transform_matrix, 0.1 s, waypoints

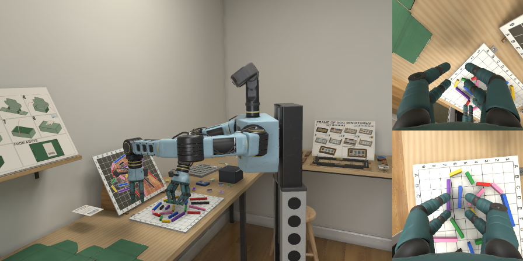R 412 102 74, 21 36 -91, 87 -49 0, 25, tips 19 -20 131, 19 21 131, -19 22 131, -19 -21 131. L 558 205 133, 0 0 -100, 27 -96 0, 25, tips 19 21 131, 19 -21 131, -19 -21 131, -19 21 131. Base. Camera 211 1357 585, 8 -99 -15, -100 -7 -4
right matrix: 0.449 0.869 0.206 0.412 0.792 -0.494 0.357 0.102 0.413 0.003 -0.911 0.074; gripper: 0.025; thumb: 0.019 -0.020 0.131; index: 0.019 0.021 0.131; middle: -0.019 0.022 0.131; ring: -0.019 -0.021 0.131
left matrix: 0.964 0.267 0.003 0.558 0.267 -0.964 0.001 0.205 0.003 0.000 -1.000 0.133; gripper: 0.025; thumb: 0.019 0.021 0.131; index: 0.019 -0.021 0.131; middle: -0.019 -0.021 0.131; ring: -0.019 0.021 0.131
base: 0.000 0.000 0.000

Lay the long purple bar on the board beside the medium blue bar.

right matrix: 0.494 0.869 0.032 0.499 0.867 -0.495 0.065 0.024 0.072 -0.004 -0.997 0.124; index: 0.019 0.021 0.130; middle: -0.019 0.021 0.131
left matrix: 0.962 0.272 -0.003 0.559 0.272 -0.962 0.007 0.204 -0.002 -0.007 -1.000 0.132
base: 0.000 0.000 0.001
